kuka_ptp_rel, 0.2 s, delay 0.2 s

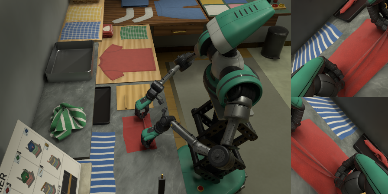R joints 33 34 -54 111 18 -72 44, 470 -61 35, -4 -1 -100, 97 25 -4, 0, tips 16 43 122, 20 57 125, 4 55 124, -13 53 122, -27 55 109. L joints 36 51 -62 118 22 -67 58, 448 135 27, -5 0 -100, -99 13 5, 0, tips 16 -44 123, 22 -57 126, 4 -53 124, -12 -51 122, -28 -53 110. Torso joints 288. Base. Camera 538 1084 1210, -6 -75 -66, -100 8 0

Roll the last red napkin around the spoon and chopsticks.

R: PTP_REL {A1 -0.03, A2 -0.47, A3 -0.21, A4 -1.06, A5 -0.33, A6 0.69, A7 -0.10}
L: PTP_REL {A1 -0.15, A2 -0.39, A3 -0.16, A4 -0.53, A5 -0.38, A6 0.27, A7 0.03}
